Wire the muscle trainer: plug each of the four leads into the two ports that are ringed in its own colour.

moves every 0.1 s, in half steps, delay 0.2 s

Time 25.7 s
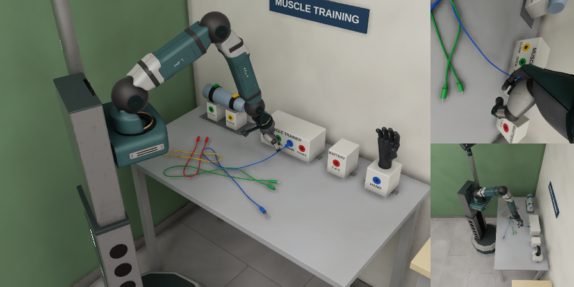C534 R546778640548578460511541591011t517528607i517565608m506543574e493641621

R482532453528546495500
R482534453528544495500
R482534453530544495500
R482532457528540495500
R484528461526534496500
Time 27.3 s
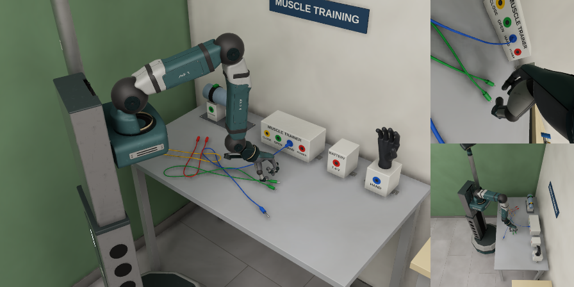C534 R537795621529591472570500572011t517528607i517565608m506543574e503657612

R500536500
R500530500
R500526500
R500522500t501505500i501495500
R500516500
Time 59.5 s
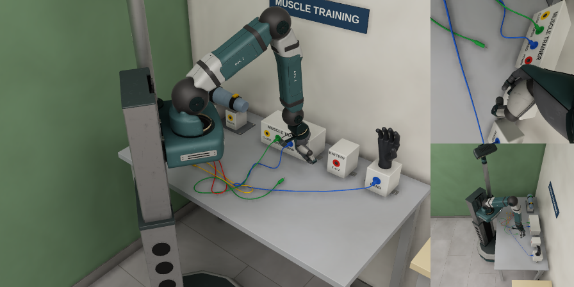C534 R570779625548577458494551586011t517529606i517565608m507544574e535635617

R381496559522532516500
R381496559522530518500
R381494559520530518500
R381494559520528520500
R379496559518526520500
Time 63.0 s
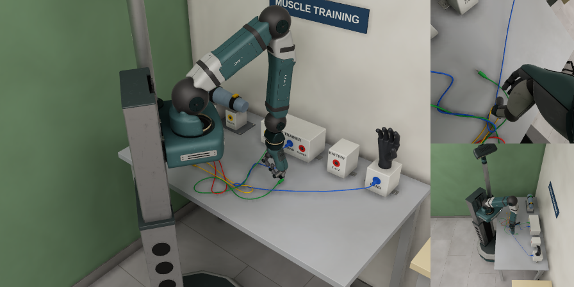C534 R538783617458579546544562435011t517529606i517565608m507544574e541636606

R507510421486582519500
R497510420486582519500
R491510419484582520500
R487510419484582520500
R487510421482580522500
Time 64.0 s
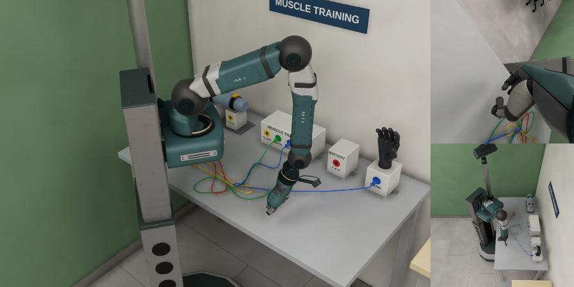C534 R539789572508588546418532453011t517529606i517565608m507544574e548645564

R493508422478570528500
R495508428480562528500
R497508446486548523500
R499506464489532515500
R499502484495516507500
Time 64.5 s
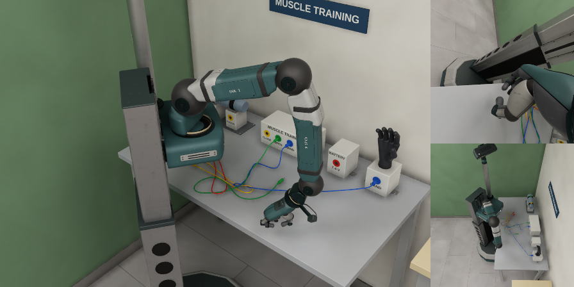C534 R537791551507597524401505511011t517529606i517565608m507544574e544653546

hold
hold
hold
R502500502500500500500
B499500500
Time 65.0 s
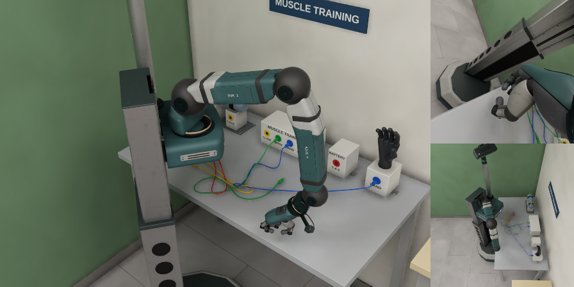C534 R537792547505598520402500521011t517529606i517565608m507544574e544654544

B496500505
B491500515
B484500529
R498500502 B477499544
B471498557
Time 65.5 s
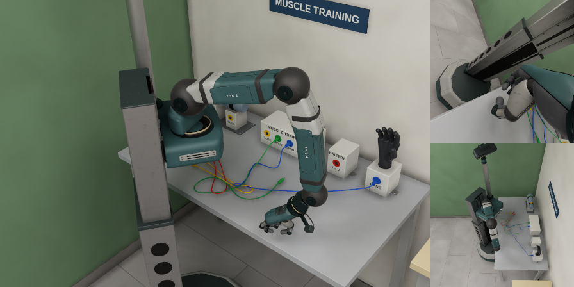C534 R535792548504598520402500519011t517529606i517565608m507544574e542654546

R498500502500498500500 B465497569
B460496576
B456496582
R500498500 B453495585
B451494588
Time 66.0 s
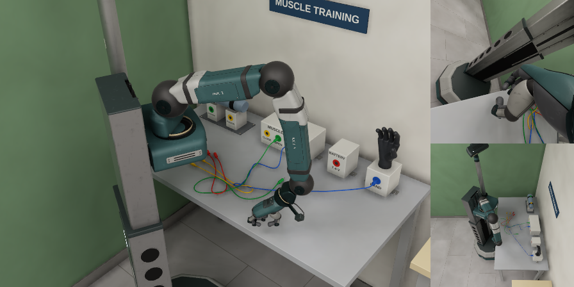C534 R523792560500598521400500499011t517529606i517565608m507544574e529654560

B450494589
B450494586
R500500498 B450494583
B452494579
B455495572
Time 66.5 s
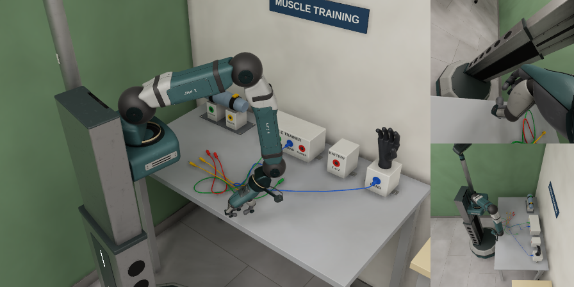C534 R501792572494598520405500469011t517529606i517565608m507544574e507654575

B459495564
B463496557
R502500498 B469496548
B475497537
B481497526
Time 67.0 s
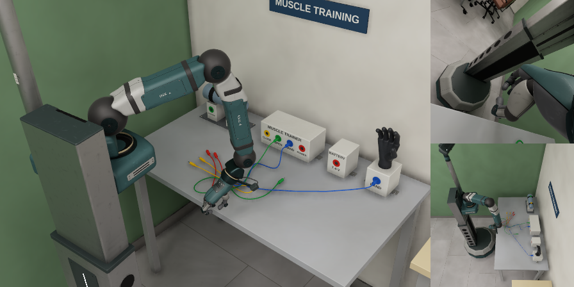C534 R481792577489598518416500446011t517529606i517565608m507544574e487654580

B488498516
R502500498500502500500 B495498508
B504498509
B514498521
R500502504 B526499540
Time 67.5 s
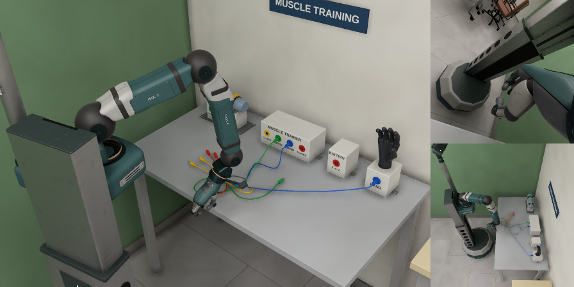C534 R475792576488598517420501440011t517529606i517565608m507544574e482654580

B535500560
R499500506500498500500 B543501573
B550503582
B554504589
B556505590
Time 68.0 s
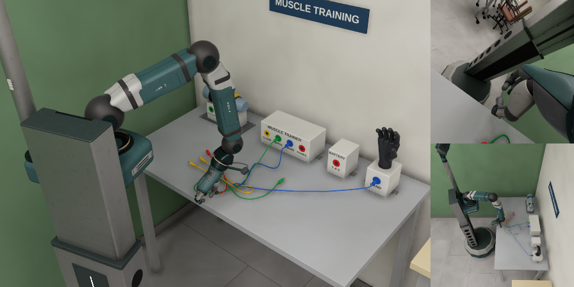C534 R476792601486598515429501429011t517529606i517565608m507544574e482654610

B555505586
R498500500 B552505581
B546505572
R500500498 B540504561
B530503545
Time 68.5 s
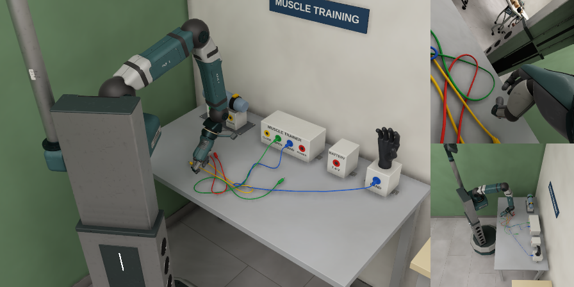C534 R466792646482598510452500412011t517529606i517565608m507544574e469654655

B520503529
R502498496 B509502514
R504498496500502500500
hold
R502500498
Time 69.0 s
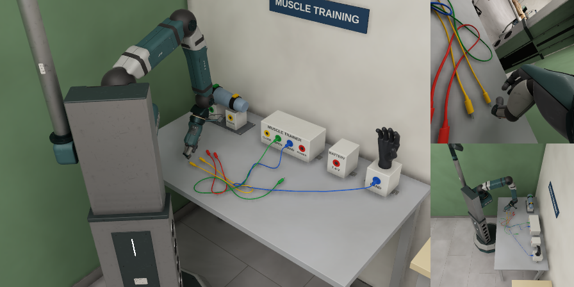C534 R458792663481598508463500407011t517529606i517565608m507544574e462654670

hold
hold
hold
R500514498t500498501i500502500 B500500500
R502530498
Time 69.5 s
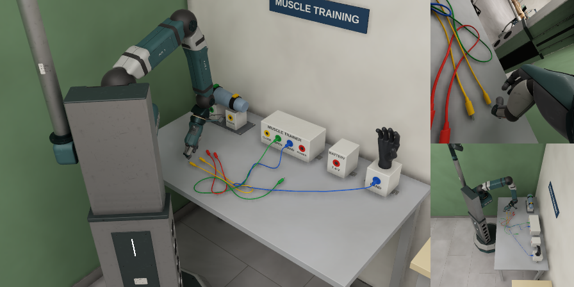C534 R459792662481598508462500408011t517529606i517565608m507544574e463654669

R502540498t500498500
R502542496500502500500
R502536498
R500530498
R500526500
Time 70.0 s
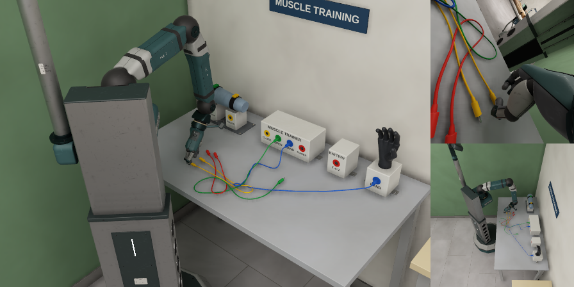C534 R459800662481598508461500408014t517527606i517567608m507544574e465663670

R498522498t500505500i500495500
R500514500
R500506500i500495500
Ri501495500
R500504502t500501500i500495500
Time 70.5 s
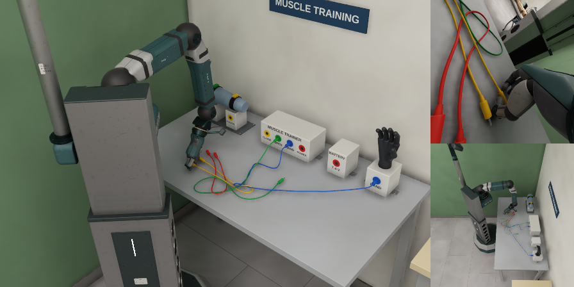C534 R459806661481598508461500408008t517530606i518563608m507544574e465667671

Rt500501500i500495500
Rt500503500i500496501
Rt500501500i500501501
R502504502t500502498i500498499m500500499
Rt501506497i501495497m500500497
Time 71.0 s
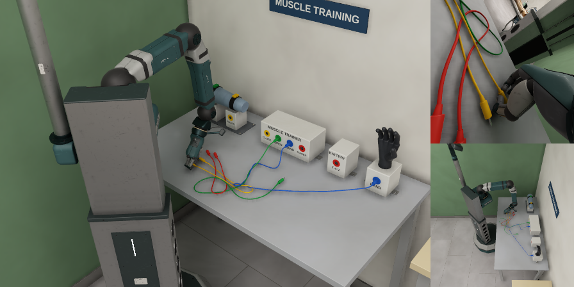C534 R459806662481598508461500408003t517533607i518558607m507544574e465667671

Rt501508496i501492496
Rm500500497
Rt501508496i501492497m500500497
R502498500m500500497
R502488500m500500497
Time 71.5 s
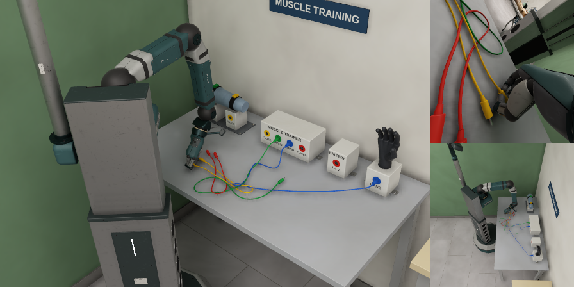C534 R459806662481598508461500408001t517535605i519557606m507544571e465667671

R500472500t501509497m500500497
R500452500t501506498i501495498m500500497
R502442500504496504500t501503499i501497499m500500497
R514442499517482512500m500500497
R530450499532466523500
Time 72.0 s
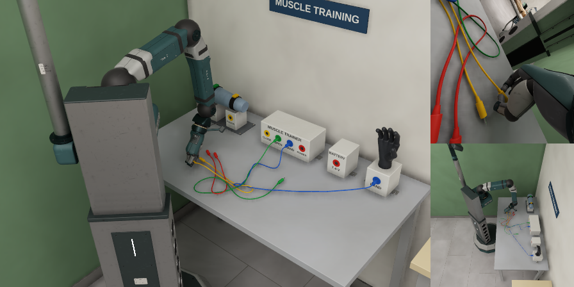C534 R459799662481598509461501408000t517535606i519557607m507544566e465659669

R540470498543450528500t501505498i501495498m500501498
R544490500547442528500t501506497i501494497
R544500502549438526500t501503498i500497498
R545500504548434522500i500497499
R543498504546430518500
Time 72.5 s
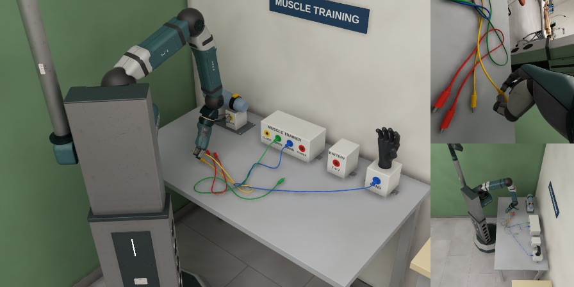C534 R467790662454585527495528404001t518534606i520556607m507545563e473650658

R541498504543430514500
R539500506541428512500
R537500507539426510500t500504498i500496498
R535498509537424509500t500505497i500495497
R537496509535422507500t500504498i500496498
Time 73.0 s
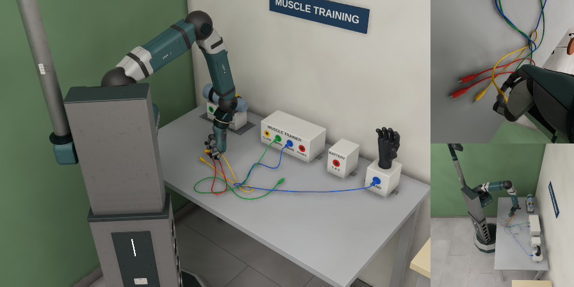C534 R477789663427566518542564436002t518534606i519557607m507545563e478651652

R535496509533422505500t500505498i501495498
R533496509530422503500t501504498i501496498
R531496509528420501500t501505498i501495498
R529496507526420500500t501506497i501494497
R529496507524420500500t501507497i501493497
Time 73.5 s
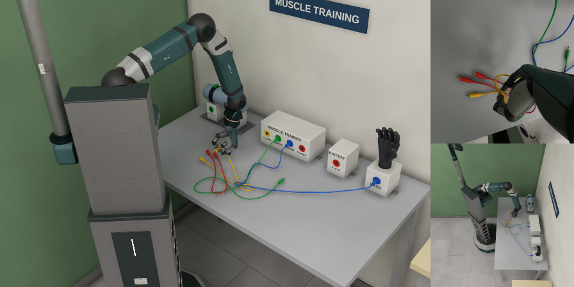C534 R486788664423561482563578496001t518534606i519557607m507545563e479652650

R527494508522418498500t501508496i502492496
R527494508522418498500t501509495
R525494506520418496500i501492495
R525496506518418496500t501510495i501491495
R522494504516416495500
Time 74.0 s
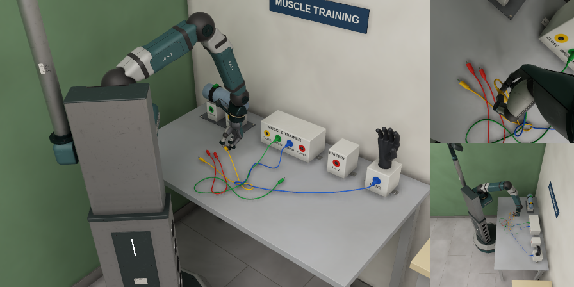C534 R494787664451570448544572554001t518535606i520556607m507545563e478650651

R522494504514416495500t501509496i501492496
R522494502511418493500i500491495
R522496500511418491500t502506498i500494497
R524496498509416489500t502504499i501496498
R524496498507416489500
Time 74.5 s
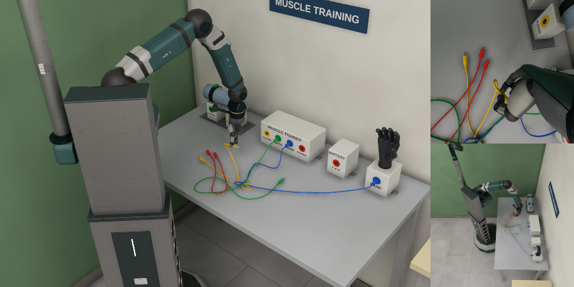C534 R502786665500579438495562578001t517535606i519556607m507545563e476647652

R526496500505418488500t501505498
R528500503505420488500
R535504511503430488500
R543512528501454490500
R546518542501476494500
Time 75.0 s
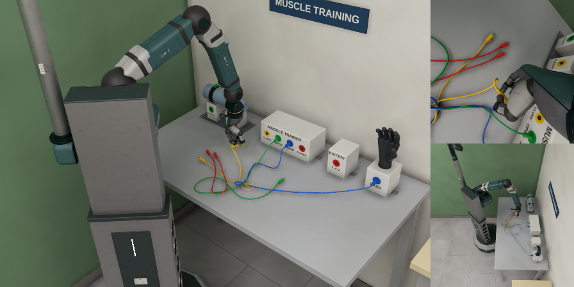C534 R511786666548579461448561560001t518534607i519556608m507545563e476646651

R542518542500490498500
R529514531t501506497i501495497
R514508517t501507497i501494497
R505502506t501506497i501495497
Rt501505498i500496498
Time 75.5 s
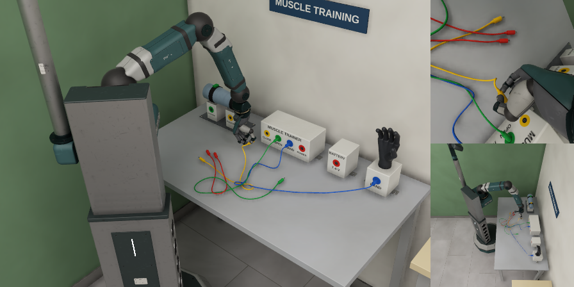C534 R522789675556577470441562551001t518534607i519556607m507545563e478653654

hold
R502500502
R511502513502496498500
R522506524504494496500
R536510537505490491500
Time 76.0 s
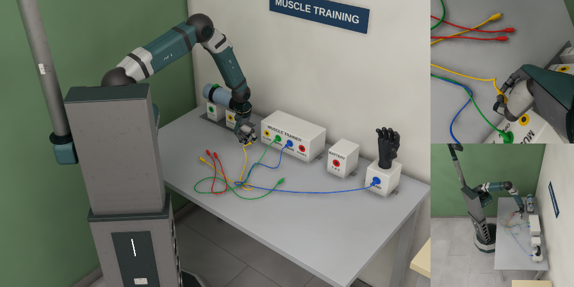C534 R522790676556577470441563551001t518534607i519556608m507545563e478654654

R540510543505490491500
R534508537503492494500t501506498
R524506526504494496500t501507497i501494497
R513504513502496496500t501508496i501493496
Rt501505498i501496498
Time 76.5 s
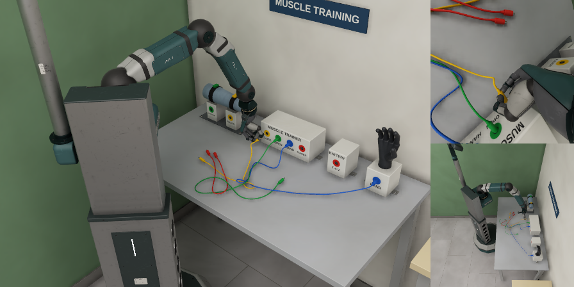C534 R531792685562575477441564548001t518534607i519556608m507545563e479660656

hold
hold
R505498508
R511498513500502500500
R513500515
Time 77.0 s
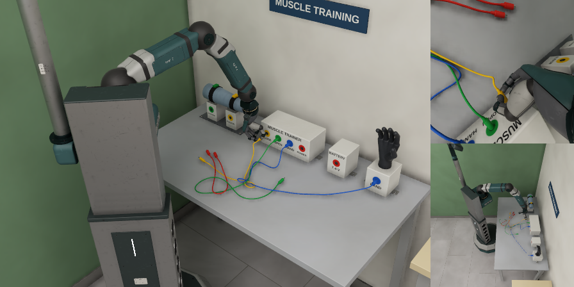C534 R532792686564574479441565548001t518534607i519556608m507545563e479661656

R511500511
R509500511
R507500509
Rt500506497i501495497
R505498506t499507497i501494497
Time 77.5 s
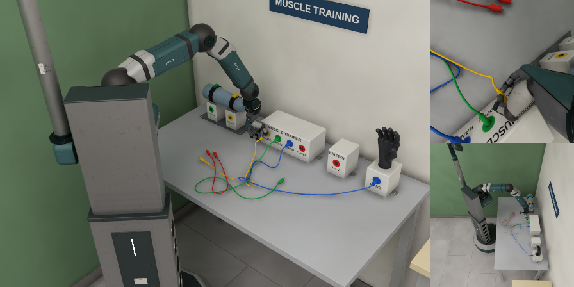C534 R535792689563574478441564549001t519534607i519556608m507545563e479664657

Rt500505498
Ri501494497
Rt500506497i501493496
R502500502t500509495i501491494
R502500504502498498500t501515492i503486490m500500501
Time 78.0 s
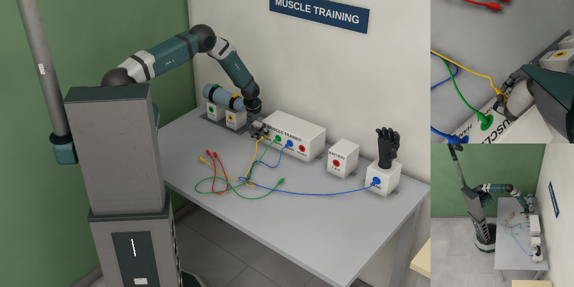C534 R535792690563574478441565549001t519535607i519556608m507545563e479664657

R505500508504496496500t502521487i505481485
R509498511t502522486i505479484
R511498513
R511496515t502522486m500500499
R516496517t501522486
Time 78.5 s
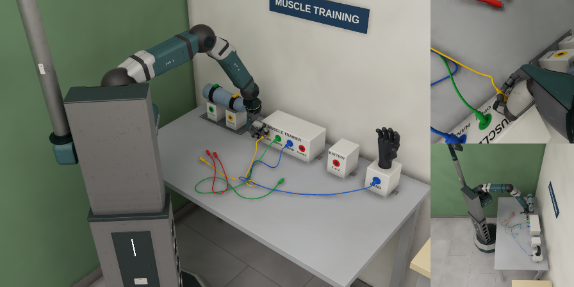C534 R536792691565573480441565548000t519535606i519556608m507545564e479665657

R516496519
R516496519
R516496517
hold
hold
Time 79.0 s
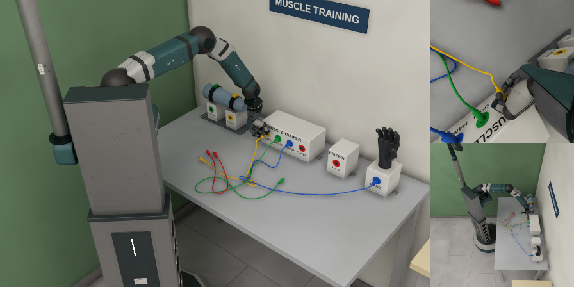C534 R537792692565574480441565548000t523536606i519556608m507545563e479666657

R511498511502500498500
hold
hold
R507498505
R502498502
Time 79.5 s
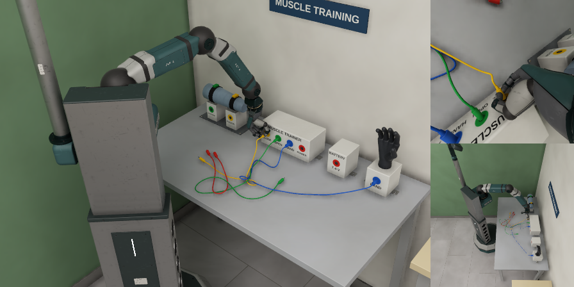C534 R537792693565573481441565548000t523536606i519556608m507545563e479666657

R500498498
R495498494
hold
hold
hold
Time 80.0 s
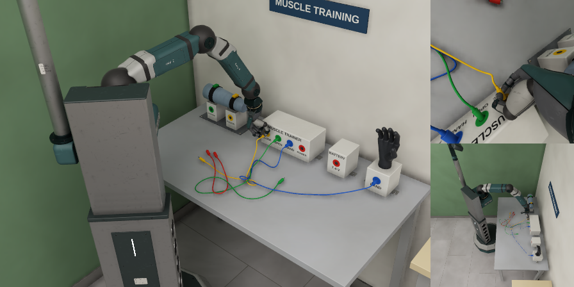C534 R537792692566573481442565548000t521537606i518557609m507545563e479664657

R498498500t500511494i503488493
Rt501500500i500499500
Rt500498500i500502500
Rt500496500i500504500
Rt498492501i499509499m500499503
Rt497491501i499509499m500499507
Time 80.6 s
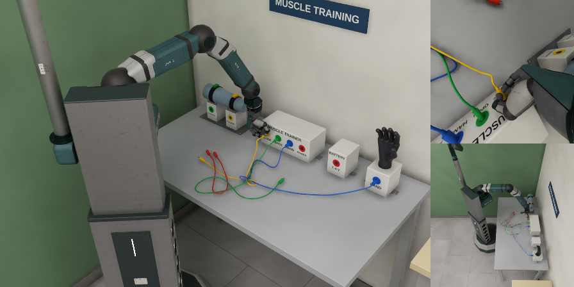C534 R537791692566573481442565548002t521535607i518558609m507545563e479664657

Rt497496500i499505499m500498507
Rt498500499i500501499m500499507
R498498498i500499500m499500505
R491484489500502500500i500499500
R484468477500504500500m500501502
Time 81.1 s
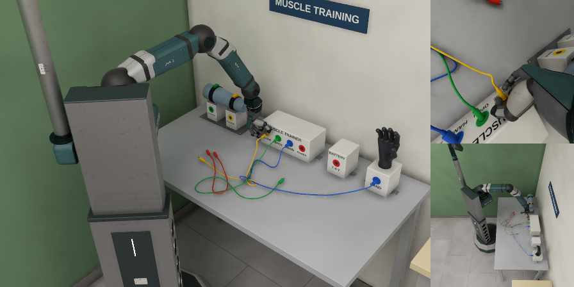C534 R537791692566573481442565549011t518528607i517566608m507543571e479664657

R478450460504520500500
R481444446510538499500m500500501
R496456440516558499500
R513476443520572500500
R521488446524578502500
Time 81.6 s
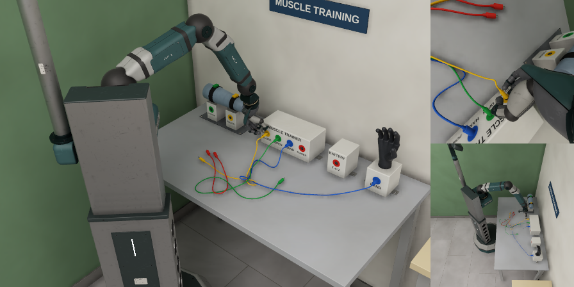C534 R533781682562574472453563562011t518529606i517566608m506543574e477649652

R523490446526578500500
R523488446528578499500
R521486444528578501500
R521488444530578501500
R523490442532578499500
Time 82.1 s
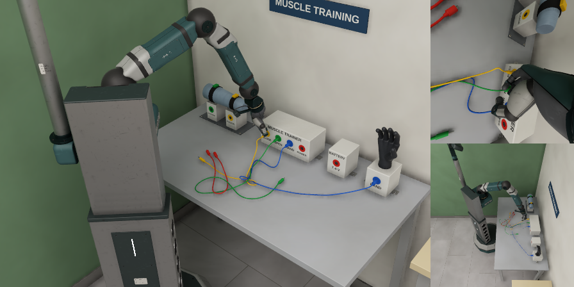C534 R537778668535583456508544589011t518529606i517566608m506543574e481644642

R519496440532576499500
R517502440534574499500
R514508438536574499500
R510516437536574499500
R506522437538574499500
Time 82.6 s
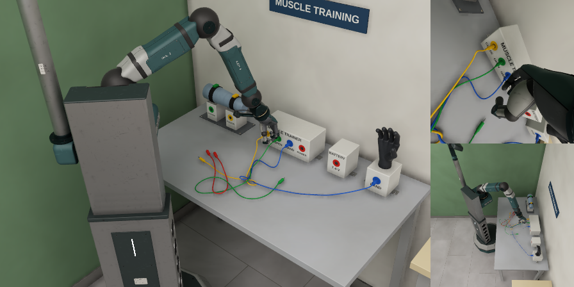C534 R540777653507595469567519571011t518529606i517566608m506543574e485642631

R504528435540574496500
R504530435542572496500
R502530436542570496500
R502532434544570494500
R500532434543568492500
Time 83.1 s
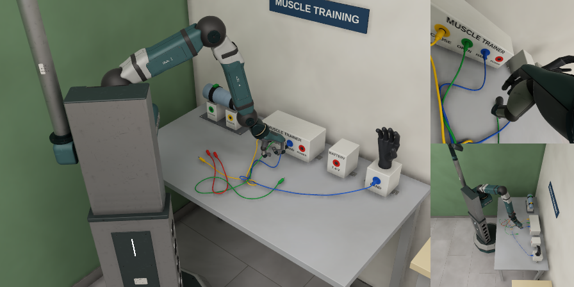C534 R542784638499600504599500517011t518529606i517566608m506543574e490648621

R498530438543564492500
R497528446539556492500
R498522458530542493500
R499514470520528496500
R501506484510514497500
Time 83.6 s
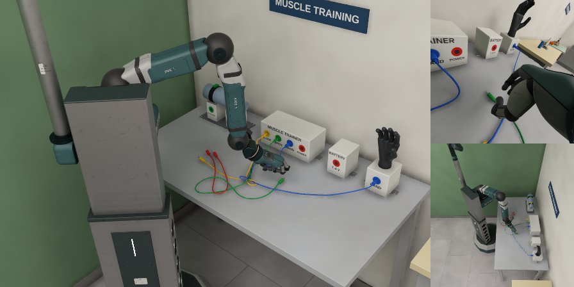C534 R542791625517591537592499461011t518529606i517566608m506543574e495658612

hold
R500500498500500500500
hold
R502502502
R507512509500498500500
R512524517500496500500
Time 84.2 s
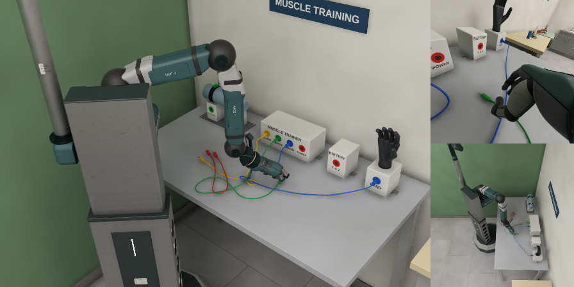C534 R542792622522588541588500453011t518529606i517566608m506543574e496660611

R516536523500496500500
R518542524500494500500
R514538521
R509532513
R503526506
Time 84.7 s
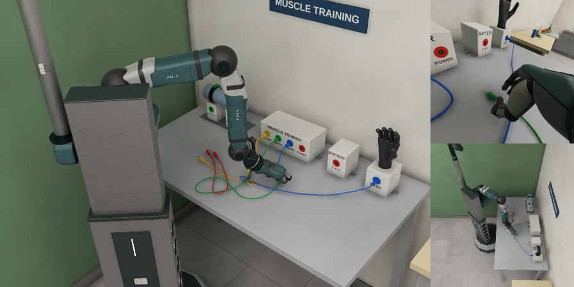C534 R546800627520588542590500456011t518529606i517566608m506543574e497669614

R500524502t500505500i501495500
R500516500
R500508500t500504500i501495500
Ri500495500
R500504500i500495500
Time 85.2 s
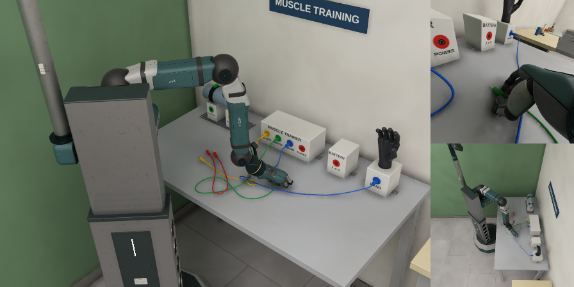C534 R547806628520588543590500457005t518533606i518562608m506543574e497674614

Rt499501500i500495500
R498504500t500498500i500499500
Rt500502498i501498498m500500499
Rt500506497i501494497m500500497
R498502500t500509496i501492496
